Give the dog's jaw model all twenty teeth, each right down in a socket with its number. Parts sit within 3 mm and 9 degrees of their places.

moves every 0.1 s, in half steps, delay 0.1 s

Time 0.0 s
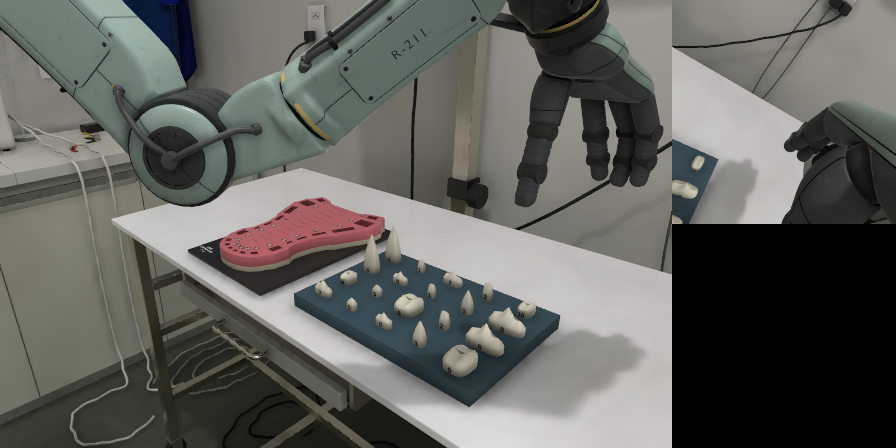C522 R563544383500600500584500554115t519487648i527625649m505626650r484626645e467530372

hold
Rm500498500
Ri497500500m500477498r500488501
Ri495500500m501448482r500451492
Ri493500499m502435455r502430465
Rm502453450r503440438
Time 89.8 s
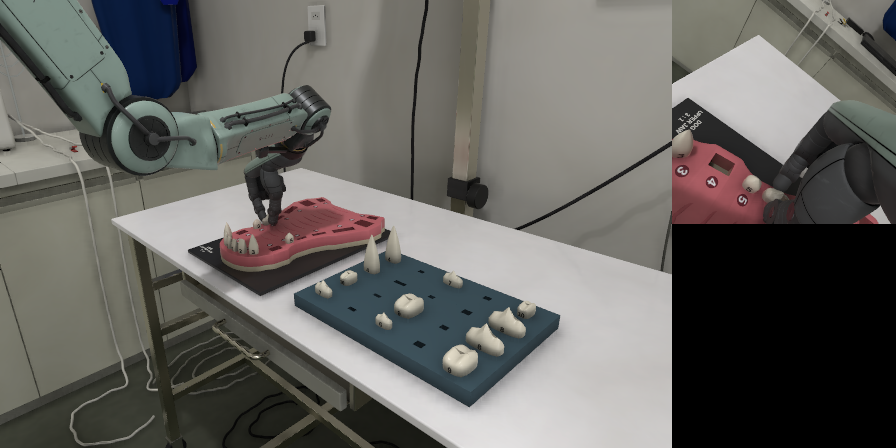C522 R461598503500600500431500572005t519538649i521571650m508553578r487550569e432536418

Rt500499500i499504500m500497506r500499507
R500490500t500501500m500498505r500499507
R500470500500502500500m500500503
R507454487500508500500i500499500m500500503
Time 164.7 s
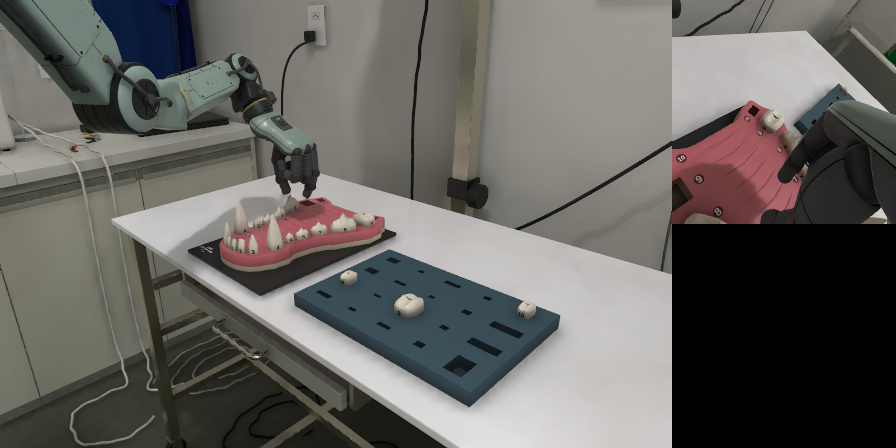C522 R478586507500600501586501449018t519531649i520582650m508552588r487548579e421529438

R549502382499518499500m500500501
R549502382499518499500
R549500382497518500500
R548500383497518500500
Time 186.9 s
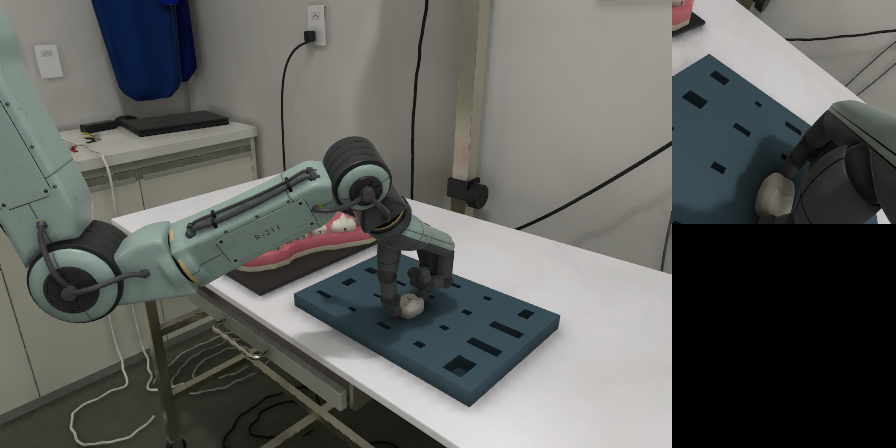C522 R526602421500600500576500565025t520525649i520587650m508552590r487549580e425569385

R500478500i501491499m500500496r500500496
R501456501t500510499i501491499m500500496r500500497
R499432507500498500500m500500496r500500497
R493418515500494500500i501490498m500500496r500500497
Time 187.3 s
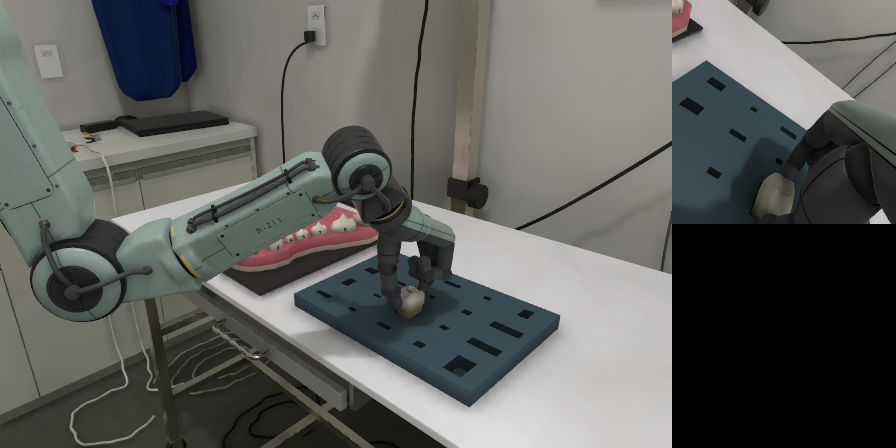C522 R527598421500600500576500565023t519526648i520586650m508552584r487549575e426569386

R483424542500484500500m500500496r500501497
R472442572499474501500
R461462597499464501500t501510498m500500497r500501497
R455480614501458501500
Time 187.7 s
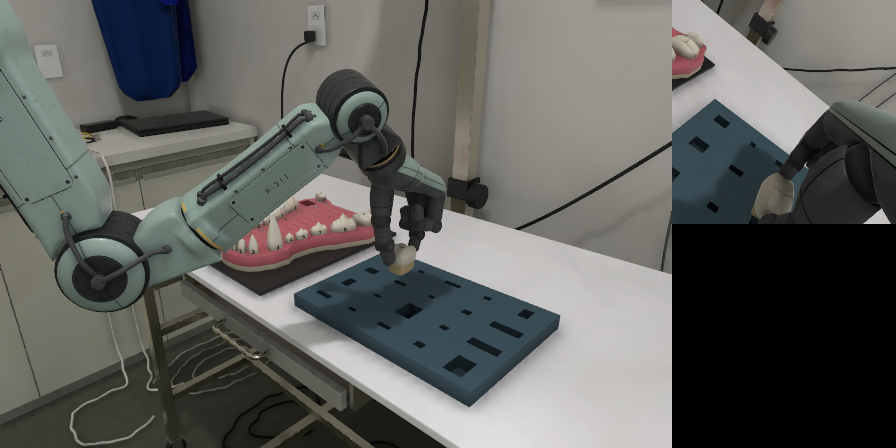C522 R523582430501600500569500573023t519526649i520585650m508552579r487549571e432567389

R452492620501456501500m500501498r500501497
R451496621501454501500
R451498621501454501500
R451500621501454501500m500501499r500501499
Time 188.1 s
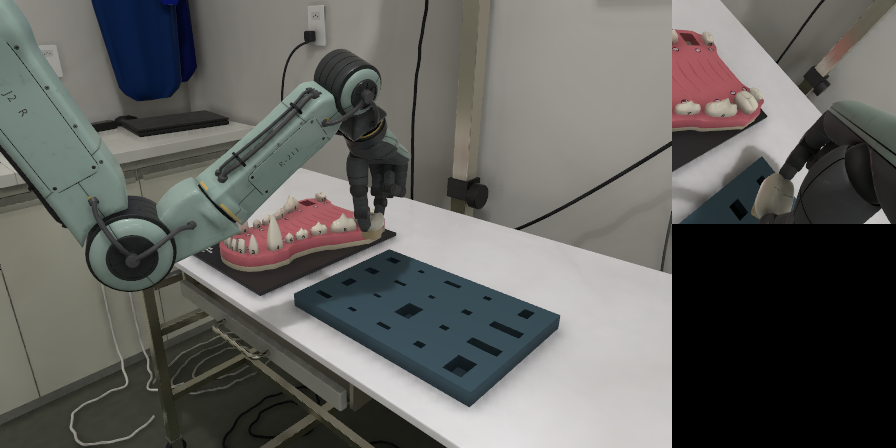C522 R513579456501600499541501591024t520526649i520585650m508553577r487551568e436565397

R451502621501454501500
R451502621503456500500
R451500621503456500500
R451500621501454501500
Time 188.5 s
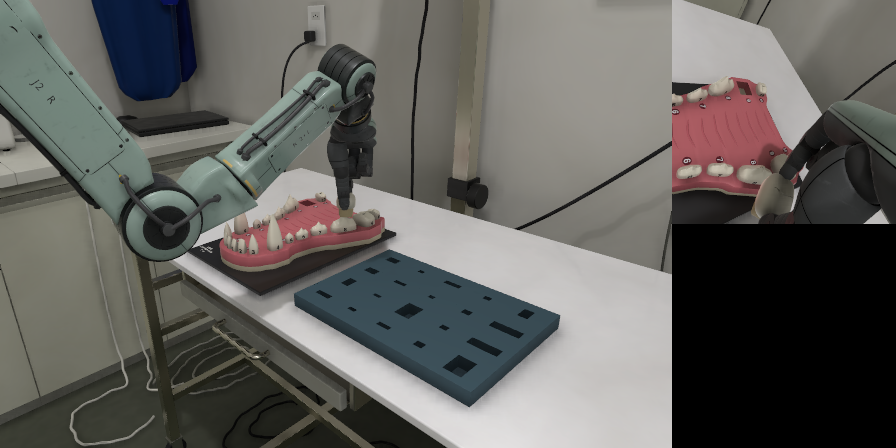C522 R502579482500600499508501600024t520526649i520585650m508554576r487551567e441560409

R452500623501454501500
R452500620503456500500
R453500615503458500500
R455500608503460500500
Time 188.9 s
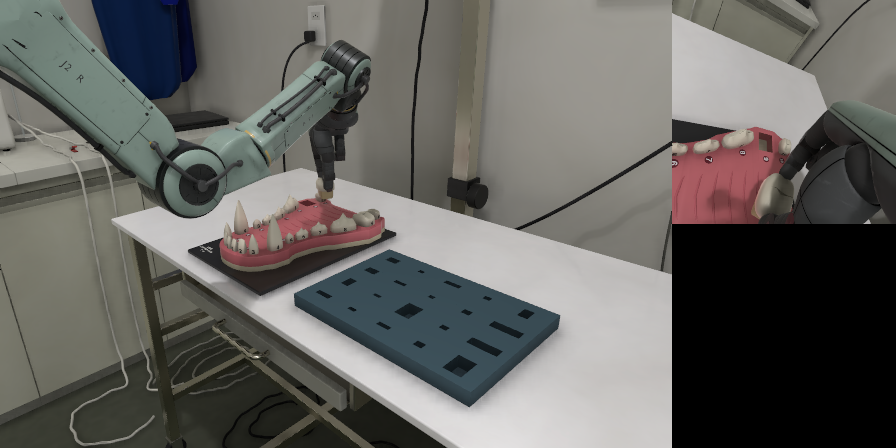C522 R491579508500600499474501596024t520526649i520585650m508554576r487551567e446551425

R461506597503464500500
R467514583503470500500
R477522562503478500500
R487532535503486500500
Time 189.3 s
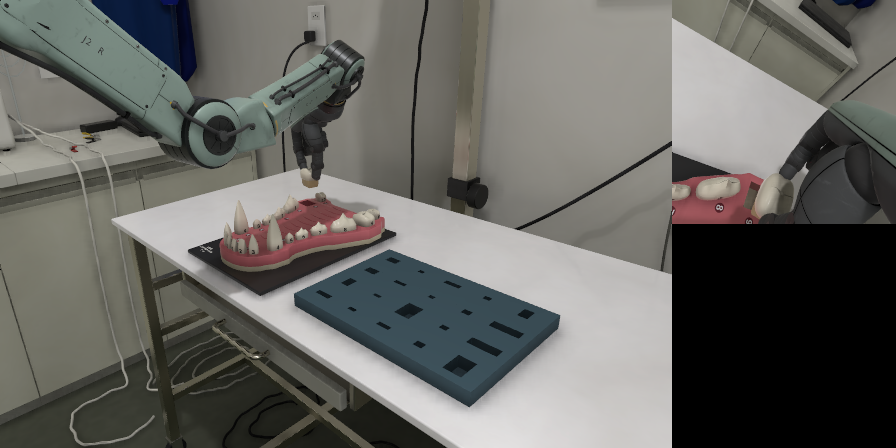C522 R482581530500600499449501586024t520526649i520585650m508554576r487551567e449538441

R496530513
R499516501
R500504500
hold
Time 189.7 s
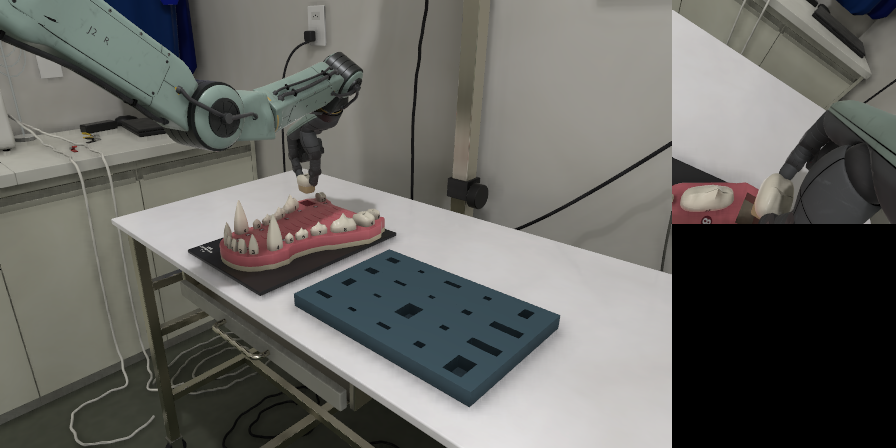C522 R480586535500600500443500582024t520526649i520585650m508554576r487551567e450535444

hold
R500514497
R500528494
R500534494
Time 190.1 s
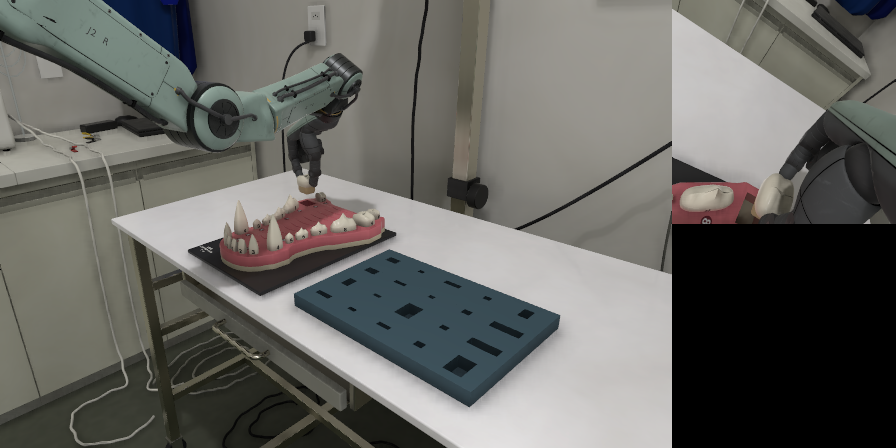C522 R480587535500600500443500582024t520526649i520585650m508554576r487551567e449535444

R501530499
R500526500
R500522500500498500500
R500518500
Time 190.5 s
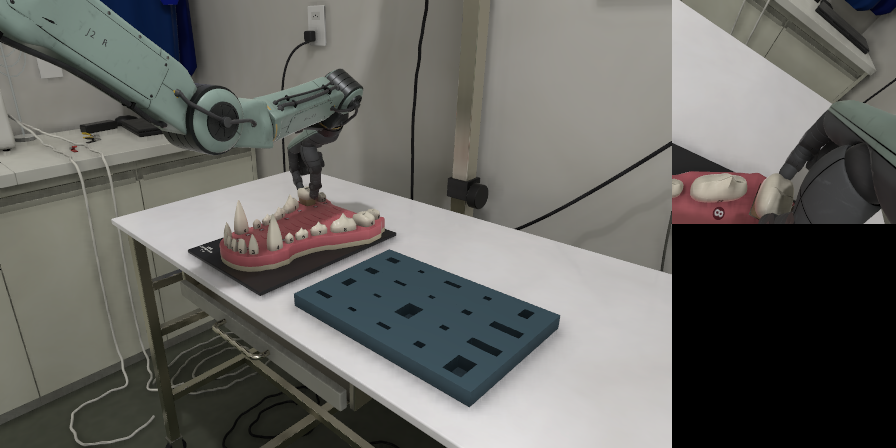C522 R480594534500600500443500582024t520526649i520585650m508554576r487551567e449536443

R500514500500500500500t499508499i501493499
R500510500t500503500i501498500
Rt500499500i500501500
R500502500
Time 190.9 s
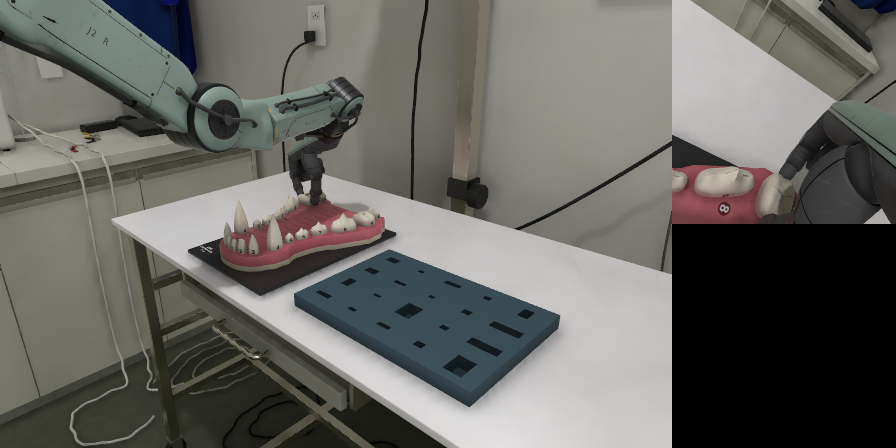C522 R480598534500600500443500582025t519526649i520586650m508554576r487551567e450535444

Rt500499500
Ri500501500
Rt500497500i500503500
Rt501494500i500507500m500499504r500499504
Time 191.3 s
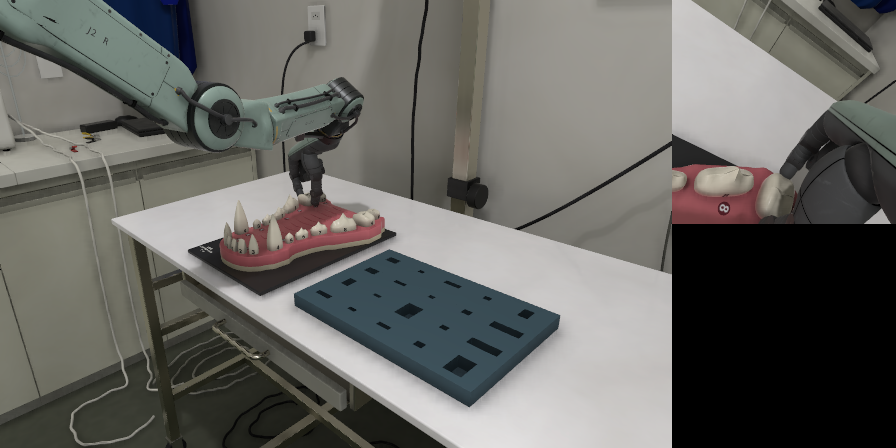C522 R480598534500600500443500582028t519524649i520588650m508554576r487551567e450535444

Ri500505500m500499508r500499506
Rt500497500m500498509r500499506
R500492500m500500507r500499507
R500474500t500501500m500500506r500499506
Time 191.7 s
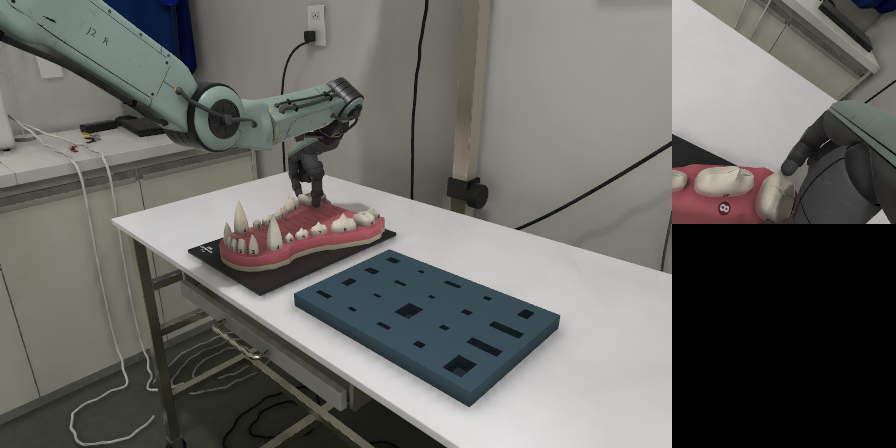C522 R480598534500600500443500582034t520519649i520593650m508552584r487550573e450535444

R500450497500502500500r500498505
R502422490500504500500r500499503
R503404480500506500500t500497500i500503500
R505404468500512500500t500494500i500506500
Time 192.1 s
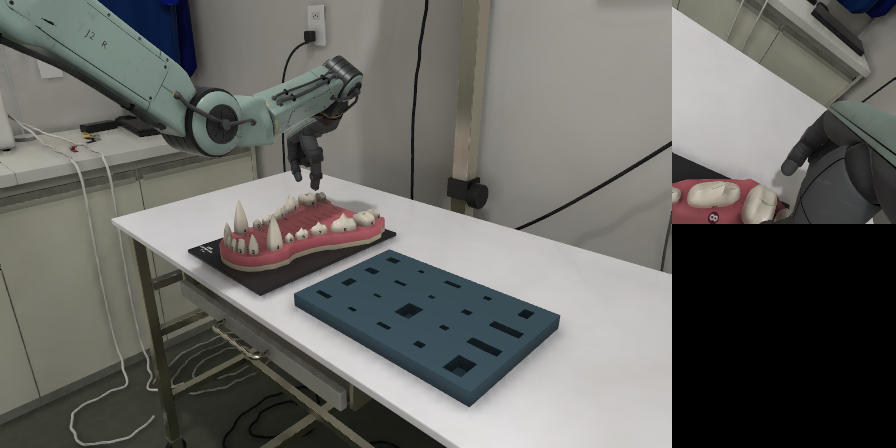C522 R480585532500600500445500583034t520520649i520593650m508552589r487548579e449537443

R506414455499516501500
R508428442499520501500
R511440431499526501500
R512452421499530501500
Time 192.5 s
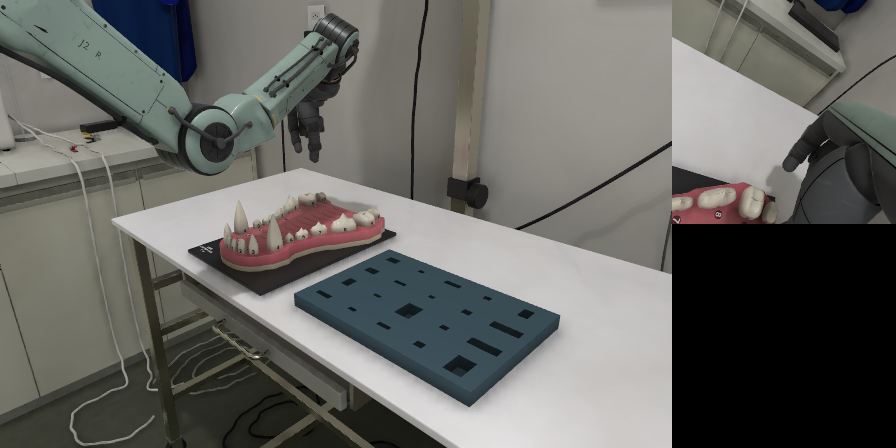C522 R482567522501600501456500590042t520514649i520599650m508552589r487548580e448542437

R514462408499534501500
R515474396499538501500
R517484386499540501500
R517492380497542503500
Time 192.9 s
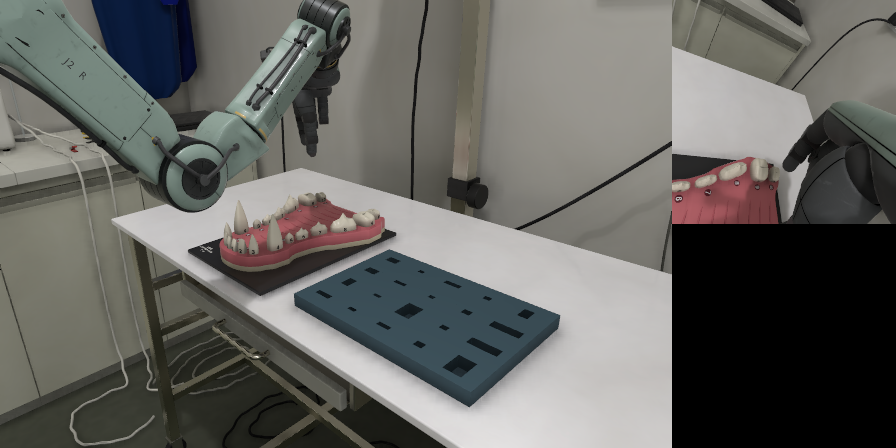C522 R485559501501600501482499598042t520514649i520599650m508552589r487548580e445551425

R517498377497544503500
R517502377497546500500
R517502377497546500500
R517504383497544500500
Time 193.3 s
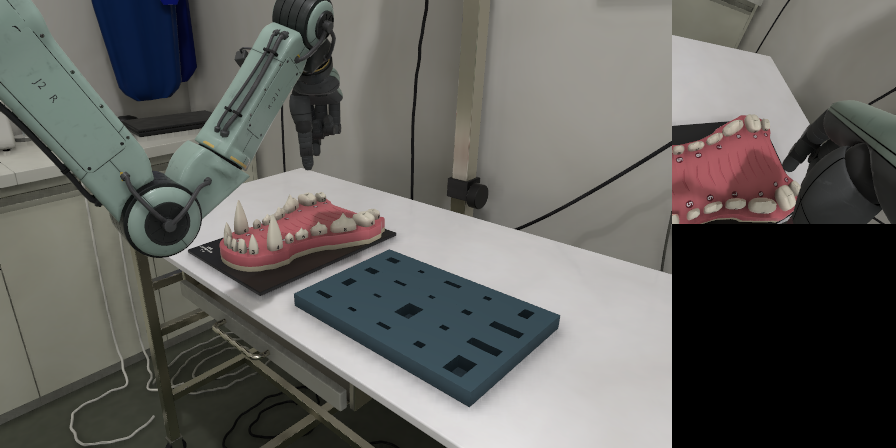C522 R488559474500600501516499599042t520514649i520599650m508552589r487548580e439561409

R514512397497538500500
R511524417499530501500
R509532449499518501500
R504534479497508500500
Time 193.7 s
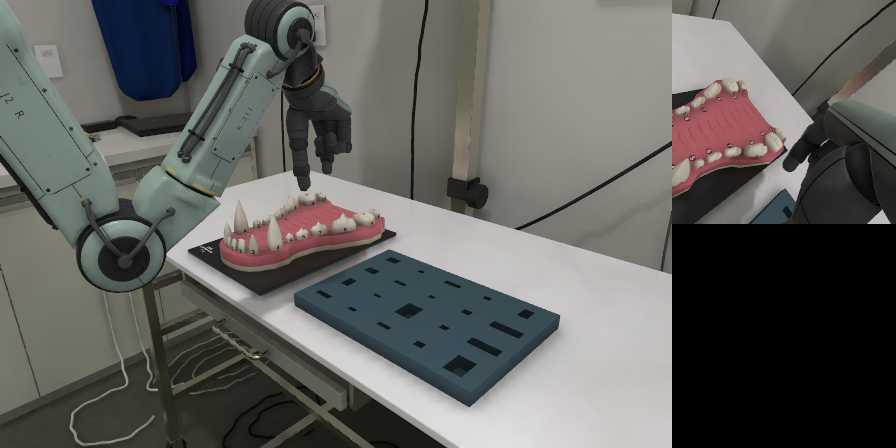C522 R491562454500600501541499591042t520514649i520599650m508552589r487548580e431566397

R503522494
hold
hold
R500500500
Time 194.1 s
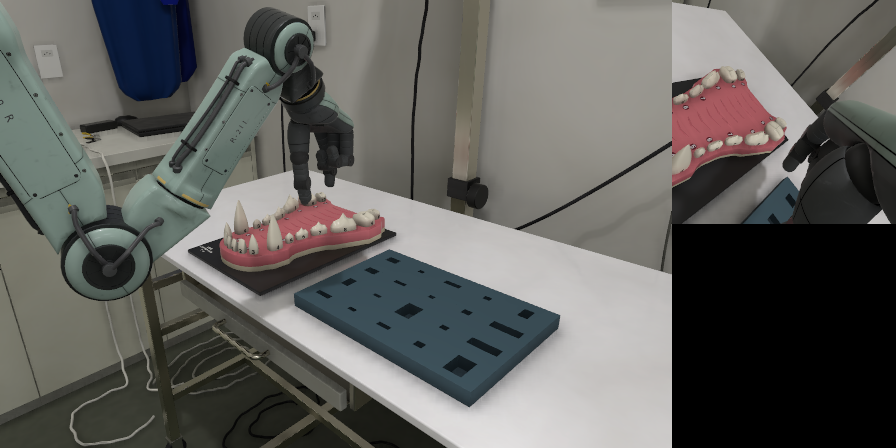C522 R491566452500600500543500591042t520514649i520599650m508552589r487548580e428568395

hold
hold
hold
hold
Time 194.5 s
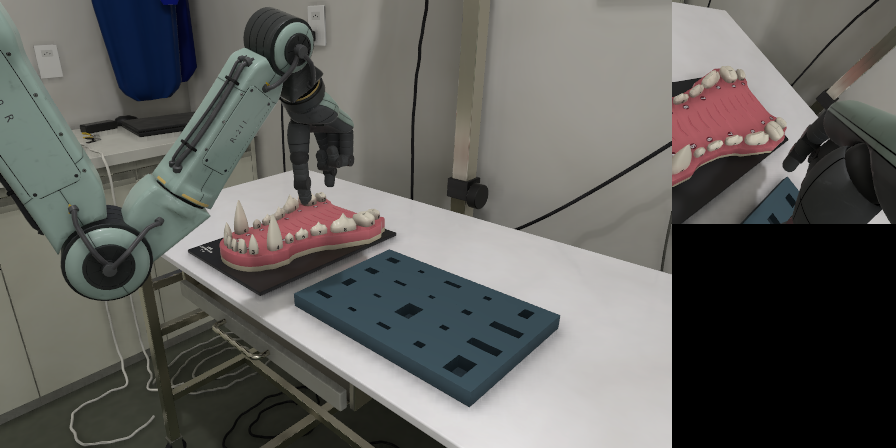C522 R491566452500600500542500591042t520514649i520599650m508552589r487548580e428568395

hold
hold
hold
hold
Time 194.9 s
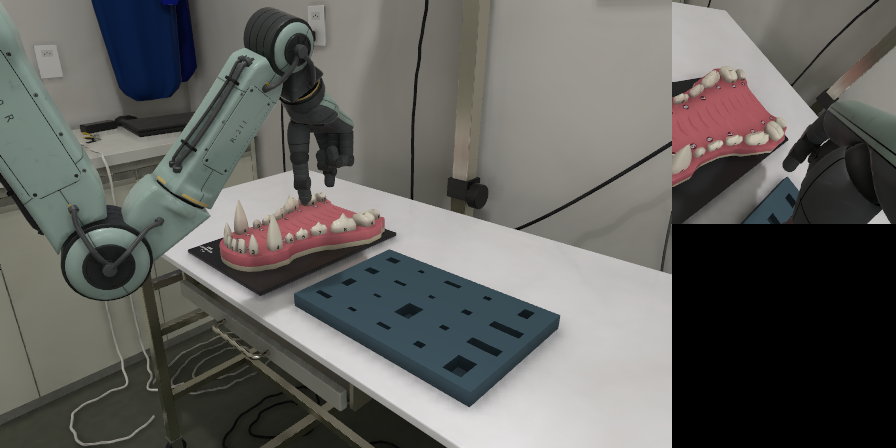C522 R491566452500600500542500591042t520514649i520599650m508552589r487548580e428568395

done
